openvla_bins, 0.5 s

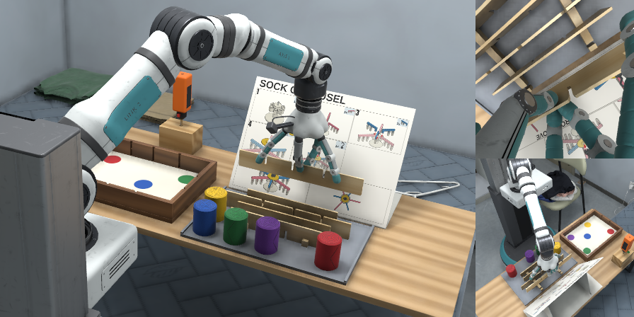R 155 16 1731, -6 89 46, 40 -40 82, 3, tips 0 -8 147, 97 -32 141, 7 8 147, -6 8 148, -97 -32 141. Camera 1257, 6 -89 -46

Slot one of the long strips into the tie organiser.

127 126 127 128 128 128 0 128 128 128 124 129 130 128 128 128 128 128 128 132 129 130
